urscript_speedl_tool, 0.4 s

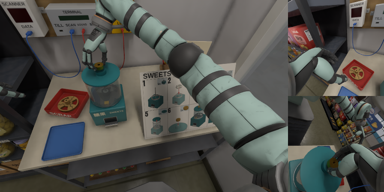R -149 279 385, 1 100 0, -68 1 -74, 26, tips 12 21 104, 18 60 105, 4 59 105. L -369 290 257, 26 82 51, 90 -1 -44, 46, tips 13 -10 105, 18 -68 105, 3 -69 105. Base. Head -19 42. Camera 568, 3 75 66, 100 -4 0

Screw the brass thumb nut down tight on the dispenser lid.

speedl(in_tool([0.002, -0.001, -0.001, -0.01, 0.00, 1.67]), a=5) # right
rq_move(222) # right
set_thumb([0.001, 0.009, -0.002]) # right
set_index([0.001, -0.008, -0.003]) # right
set_middle([0.000, -0.003, 0.000]) # right
speedl(in_tool([0.000, 0.000, 0.000, 0.00, 0.00, 0.00]), a=5) # left
rq_move(109) # left
set_thumb([0.000, 0.000, 0.000]) # left
set_index([0.000, 0.000, 0.000]) # left
set_middle([0.000, 0.000, 0.000]) # left
set_base([0.000, 0.000, 0.000])
set_head([0.00, 0.00])
